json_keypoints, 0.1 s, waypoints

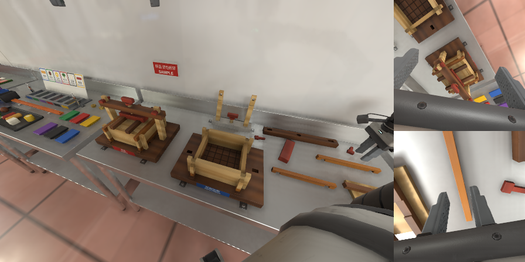R 143 -747 79, 0 0 -100, 71 -71 0, 30. L 402 -38 504, 0 0 -100, 0 100 0, 110. Base. Head -25 42. Camera 116 -35 490, 67 -32 -67, -42 -91 0
{"right": {"points": [142.9, -747.2, 198.5, 125.0, -729.0, 78.6, 160.7, -764.6, 78.5]}, "left": {"points": [402.0, -37.7, 623.9, 401.9, 27.3, 503.8, 402.1, -102.7, 503.9]}, "base": [0.0, 0.0, 0.000], "head": [-0.438, 0.732]}

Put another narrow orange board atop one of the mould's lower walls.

{"right": {"points": [149.2, -740.9, 178.9, 130.9, -722.5, 59.0, 167.1, -758.8, 58.9]}, "left": {"points": [402.3, -37.8, 623.7, 402.1, 27.1, 503.7, 402.3, -102.9, 503.8]}}
